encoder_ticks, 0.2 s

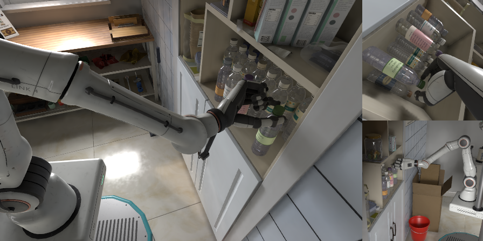R joints -5 10 122 -18 -52 -51, 765 130 204, 98 -17 -4, 17 99 1, 26, tips 21 33 176, 22 100 178, 9 62 105, -14 57 94, -30 56 85. Torso joints 479. Base. Camera 440 -268 613, 7 68 -73, 100 -10 1
1985,2157,3432,1838,1461,1466,26,21,33,176,22,100,178,9,62,105,-14,57,94,-30,56,85,479,0,0,2048

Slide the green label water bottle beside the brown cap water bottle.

1922,2147,3440,2038,1523,1291,26,21,33,176,22,100,178,9,62,105,-14,57,94,-30,55,84,479,0,0,2048
